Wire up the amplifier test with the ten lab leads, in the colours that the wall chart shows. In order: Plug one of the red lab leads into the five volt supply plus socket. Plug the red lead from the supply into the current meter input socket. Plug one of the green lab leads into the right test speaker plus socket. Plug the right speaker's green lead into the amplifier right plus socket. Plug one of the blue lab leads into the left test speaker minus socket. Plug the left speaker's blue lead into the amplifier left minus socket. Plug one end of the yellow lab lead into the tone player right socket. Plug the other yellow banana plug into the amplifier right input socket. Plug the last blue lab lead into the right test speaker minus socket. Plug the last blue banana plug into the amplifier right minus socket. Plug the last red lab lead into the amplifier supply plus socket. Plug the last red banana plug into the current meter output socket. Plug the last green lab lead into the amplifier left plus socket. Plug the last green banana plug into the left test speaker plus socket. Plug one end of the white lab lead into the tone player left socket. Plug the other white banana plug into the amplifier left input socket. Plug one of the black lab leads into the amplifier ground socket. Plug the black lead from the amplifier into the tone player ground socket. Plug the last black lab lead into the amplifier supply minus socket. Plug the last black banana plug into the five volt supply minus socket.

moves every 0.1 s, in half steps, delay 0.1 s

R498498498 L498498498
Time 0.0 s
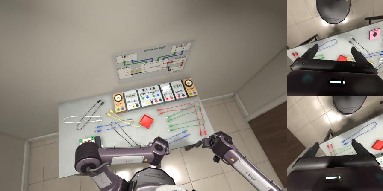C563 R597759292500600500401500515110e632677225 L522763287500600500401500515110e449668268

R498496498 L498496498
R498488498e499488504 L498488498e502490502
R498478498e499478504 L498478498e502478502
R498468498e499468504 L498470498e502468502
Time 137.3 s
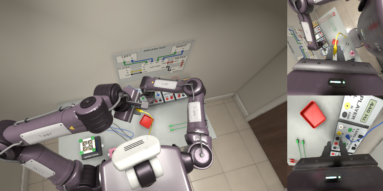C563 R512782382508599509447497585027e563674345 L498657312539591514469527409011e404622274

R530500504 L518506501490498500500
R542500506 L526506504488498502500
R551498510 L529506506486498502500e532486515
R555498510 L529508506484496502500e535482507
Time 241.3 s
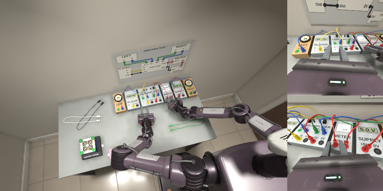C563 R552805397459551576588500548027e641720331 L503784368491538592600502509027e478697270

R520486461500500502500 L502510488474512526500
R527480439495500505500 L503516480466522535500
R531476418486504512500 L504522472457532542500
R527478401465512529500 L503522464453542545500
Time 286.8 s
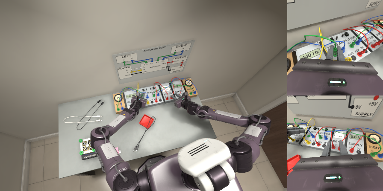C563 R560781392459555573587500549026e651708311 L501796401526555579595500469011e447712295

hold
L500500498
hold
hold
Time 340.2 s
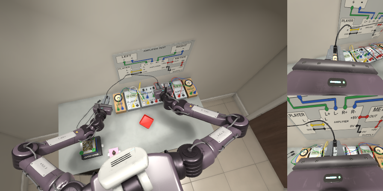C563 R526750398475545586596500528011e610690305 L442749373513529595599500487011e376689272

hold
hold
hold
R494502515 L499498510
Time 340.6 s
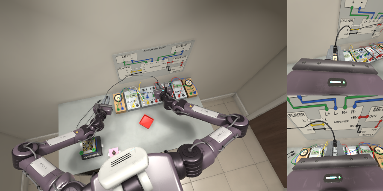C563 R526750398475545586596500528011e610690305 L442749373513529595599500487011e376689272

R486510536 L496500526
R479520560 L495502548
R474528579 L496502566
R468538592 L499508589500498500500
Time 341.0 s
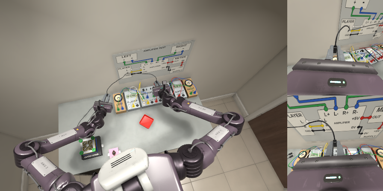C563 R524752406475545586596500528011e606694310 L441749379513528595599500487011e377689275

R465548588 L503516604
R473556534 L518532596
R488560470 L533548576500498500500
R505554416 L544552531e566538546
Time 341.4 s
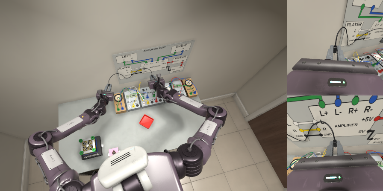C563 R517763422475546585596500528011e594702320 L443754401512529595599500487011e388694286

R515546385 L550552489
R518546377e527504472 L553552459
R517554385500500498500 L553556441500498500500
R511566415 L555554433
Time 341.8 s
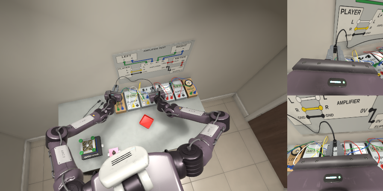C563 R519774404475545585596500528011e599704313 L452765404511529595599500488011e398702292

R505576442 L555552427
R497574477 L548540434
R493564503 L537528445
R492546513 L524518459
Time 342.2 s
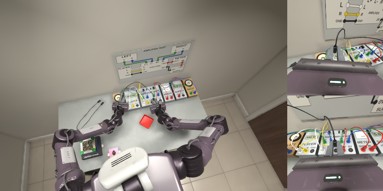C563 R521791388475546586596500528011e597711311 L465777388510529595599500489011e403709292

R494530511 L514510474502498500500
R497516508 L508504485
R497506504 L503500490500500500500
R498500502
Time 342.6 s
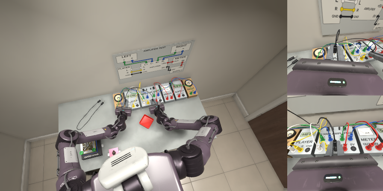C563 R520799391475546585596500528011e592716312 L469780382509528596600500490011e406712292

L499498496
hold
hold
hold
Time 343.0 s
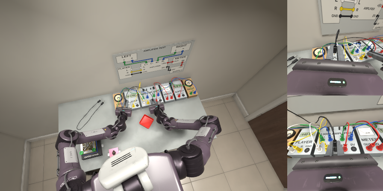C563 R520799391475546585596500528011e592716313 L470780381510528595599500490011e406712292

hold
hold
R498506498
R498512498
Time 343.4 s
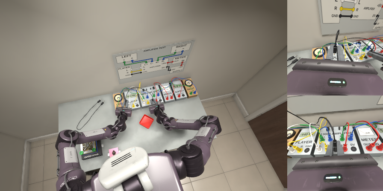C563 R520799391475546585596500528011e592716313 L470780381510528595599500490011e406712292

R499512496
R499510496
R498508498
R498508498
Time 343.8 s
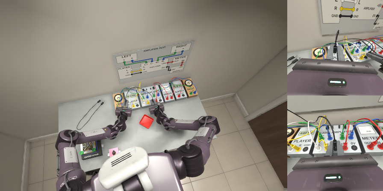C563 R520802391475546586596500528011e590718313 L470780381510528595599500490011e406712292

R499510496
R500510498
hold
hold
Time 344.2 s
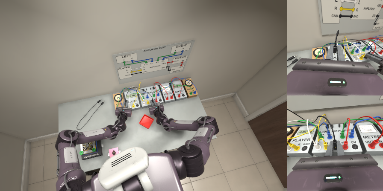C563 R520804391475545586596500528011e589719313 L470780381510528595599500490011e406712292

hold
hold
R498510498
R498520498
